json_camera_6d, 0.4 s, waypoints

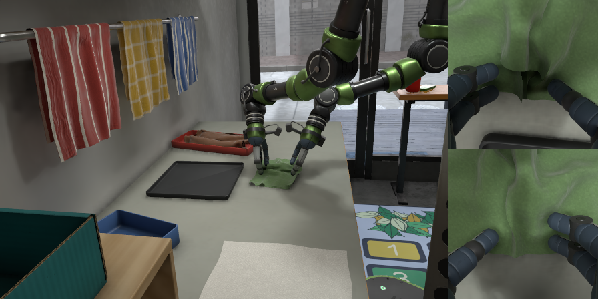R 234 55 1288, -32 82 47, 25 -41 88, 46, tips 0 -32 146, 12 31 147, -12 31 146. L 127 55 1316, 19 92 34, -23 38 -90, 46, tips 0 32 146, 12 -31 147, -12 -31 147. Base. Camera 515, -6 -94 -33
{"right": {"position": [0.234, 0.055, 1.288], "rotation": [-0.914, -0.399, 0.072, 0.249, -0.411, 0.877], "gripper": 0.046, "thumb": [0.000, -0.032, 0.146], "index": [0.012, 0.031, 0.147], "middle": [-0.012, 0.031, 0.146]}, "left": {"position": [0.127, 0.055, 1.316], "rotation": [0.955, -0.095, -0.281, -0.226, 0.377, -0.898], "gripper": 0.046, "thumb": [0.000, 0.032, 0.146], "index": [0.012, -0.031, 0.147], "middle": [-0.012, -0.031, 0.147]}, "base": [0.000, 0.000, 0.000]}

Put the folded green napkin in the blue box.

{"right": {"position": [0.235, 0.059, 1.290], "rotation": [-0.913, -0.400, 0.077, 0.251, -0.402, 0.881], "gripper": 0.046, "thumb": [0.000, -0.032, 0.146], "index": [0.012, 0.031, 0.146], "middle": [-0.012, 0.031, 0.146]}, "left": {"position": [0.128, 0.059, 1.317], "rotation": [0.956, -0.096, -0.279, -0.228, 0.362, -0.904], "gripper": 0.046, "thumb": [0.000, 0.033, 0.145], "index": [0.012, -0.031, 0.147], "middle": [-0.012, -0.031, 0.147]}, "base": [0.000, 0.000, 0.000]}
